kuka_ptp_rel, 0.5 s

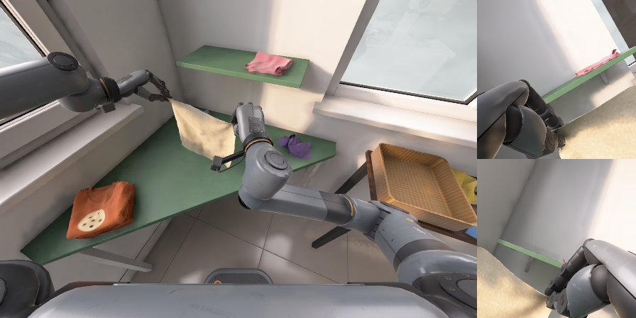R joints 34 36 -58 136 -30 -81 85, 501 9 1111, 72 29 -64, 68 -11 72, 0, tips 15 39 124, 23 47 124, 6 50 126, -13 47 121. L joints 64 96 -61 107 157 -20 -48, 632 245 1114, 39 -50 -77, -66 43 -61, 0, tips 15 -42 123, 24 -50 125, 6 -49 125, -13 -48 121. Torso joints 645. Base. Head 0 50. Camera 127 0 1395, 64 0 -77, 0 -100 0

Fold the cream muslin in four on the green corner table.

R: PTP_REL {A1 -0.91, A2 -21.32, A3 -12.58, A4 -11.09, A5 -25.53, A6 -20.54, A7 3.96}
L: PTP_REL {A1 -6.75, A2 -10.76, A3 11.81, A4 -9.94, A5 -8.59, A6 -15.01, A7 -2.36}
SET_torso({t1 0.9})
